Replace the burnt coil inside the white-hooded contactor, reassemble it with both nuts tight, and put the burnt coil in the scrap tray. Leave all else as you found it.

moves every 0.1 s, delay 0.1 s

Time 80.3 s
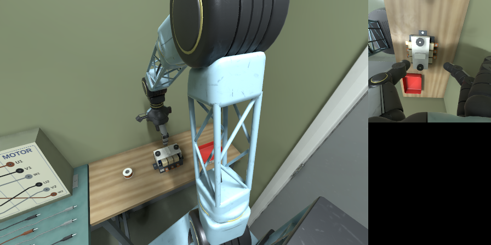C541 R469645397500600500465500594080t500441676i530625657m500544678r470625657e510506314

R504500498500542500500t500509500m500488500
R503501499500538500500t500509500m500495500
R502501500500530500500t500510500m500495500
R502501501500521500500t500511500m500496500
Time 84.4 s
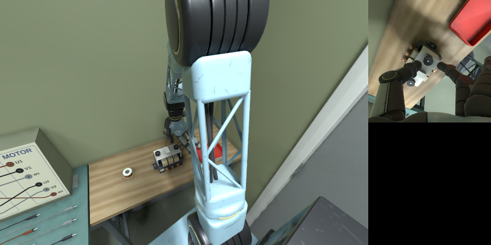C541 R489661395501600500582500443038t500468676i530625656m500529678r470625656e506508318

R499505501499514500500
R499506500500513499500
R499510500500508499500
R500513500
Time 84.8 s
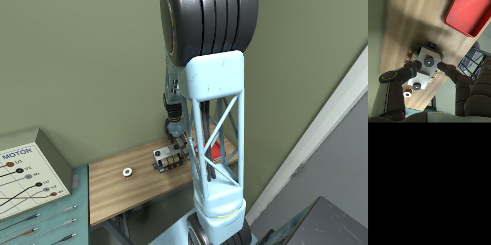C541 R488663396501600499570498428038t500468676i530625656m500529678r470625656e504509321

R501512500
R500508500500500500500
hold
hold
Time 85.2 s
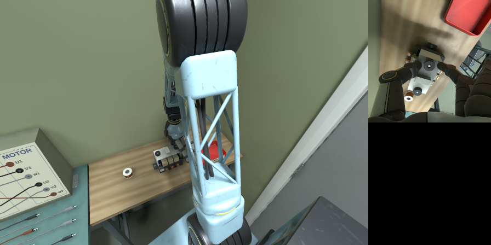C541 R488668396501600499568498426038t500468676i530625656m500529678r470625656e503510324

Rt500501500m500498500
R499501500t500504500m500494500
R499500500
R499500500500499500500t500504500m500494500
